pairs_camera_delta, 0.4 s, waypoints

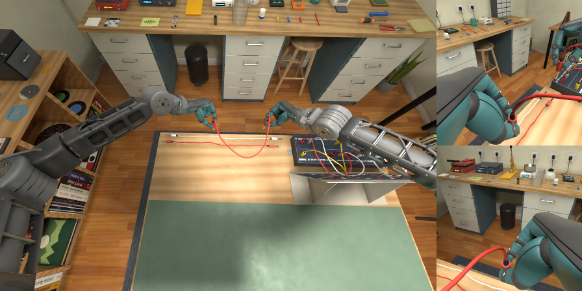R 187 -90 663, -53 36 76, -2 -91 42, 2, tips 15 35 124, 16 59 126, 7 45 63, -10 43 55. L -22 -85 663, 44 62 65, -55 76 -36, 2, tips 15 -35 124, 16 -59 126, 6 -45 63, -11 -43 56. Base. Head 0 65. Camera 837, 0 -42 -91

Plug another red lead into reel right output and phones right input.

R: position x=+0 y=-1 z=-1 rotation rx=-0.1 ry=+0.3 rz=-0.1 grip=-2 thumb thumb_x=+1 thumb_y=+10 thumb_z=-3 index index_x=+0 index_y=-10 index_z=-3 ring ring_x=+0 ring_y=+0 ring_z=+0 | L: position x=+0 y=-2 z=-1 rotation rx=+0.3 ry=-0.2 rz=+0.1 grip=-2 thumb thumb_x=+1 thumb_y=-9 thumb_z=-2 index index_x=+1 index_y=+8 index_z=-3 ring ring_x=+0 ring_y=+0 ring_z=+0 | base forward=+0 left=-13 turn_left=+0.4 | head pan=+0.1 tilt=+0.0
